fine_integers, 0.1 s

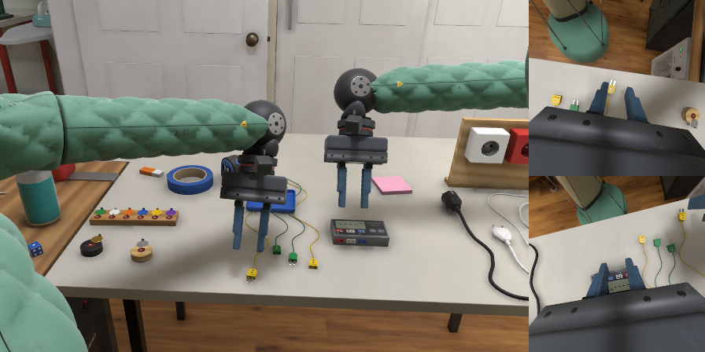R 564 -268 104, -40 30 -87, 58 81 1, 30. L 599 -60 66, -37 35 -86, 65 76 3, 30. Camera 68 264 516, 74 -49 -46, -55 -84 2
56430,-26785,10416,-8000,-25123,-2346,3047,59869,-6040,6632,-9064,-24795,-2805,3011

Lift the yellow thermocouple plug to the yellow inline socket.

56153,-26367,9209,-8713,-24260,-2702,3047,59624,-6428,5257,-9910,-23914,-3060,3011
